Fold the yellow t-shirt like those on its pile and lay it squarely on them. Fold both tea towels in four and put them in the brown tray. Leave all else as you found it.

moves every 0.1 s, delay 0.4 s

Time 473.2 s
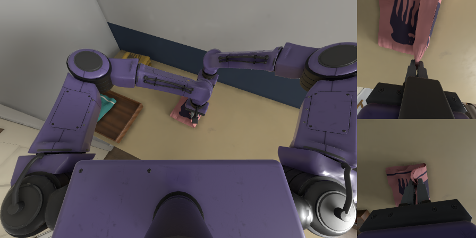C566 R540644359500600500592500461011e593552305 L523644318500600500592500460009e445561312 E500566

R522500488500505499500 L516500492500505500500e514506498 B502500519
R521501488500505500500 L514500492500505500500 B502500518
R520499489500505500500 L514499492500504500500 B502500516
R519500489500504500500 L513499492501504500500 B502500514
R518500490500504500500 L513500493500504499500 B502500512
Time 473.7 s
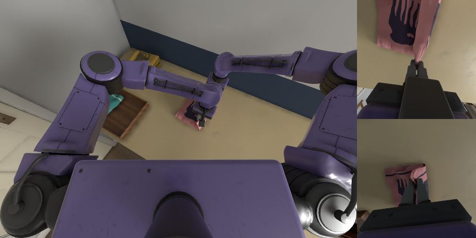C566 R550644354500600500589500454011e601551300 L531644315500600500589500454009e451562312 E500566

R515500491499503500500 L511500493500504499500 B502500511
R513500492499503500500 L509500494500503499500 B502500509
R511500493 L508500495500503500500 B501500508
R510500494500502500500 L506500496 B501500505
R509500495500502500500 L506500497500502500500 B500500504
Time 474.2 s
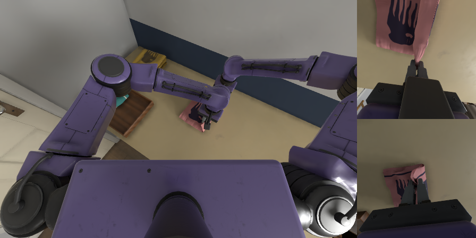C566 R559644349500600500585500448011e608550294 L537644312500600500585500448009e457563311 E500566

R507500496500502500500 L505499497
R505500497500502499500 L504500498500501500500
R504499498 L502500498500501500500
R503499498 L502500499
hold
